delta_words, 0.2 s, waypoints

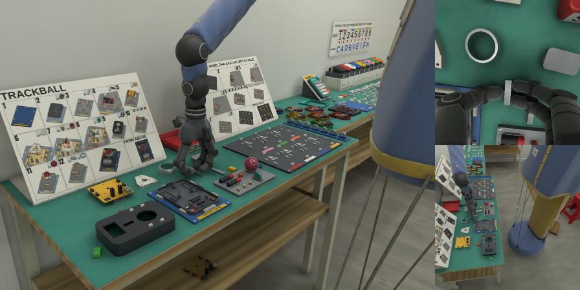R -55 485 961, 0 100 0, 65 0 76, 14, tips 0 -19 159, 15 17 160, -15 17 160. Camera 483, 1 38 92, 100 -3 0

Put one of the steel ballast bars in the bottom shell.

R right 0 close 11t500506500i500495500m500495500
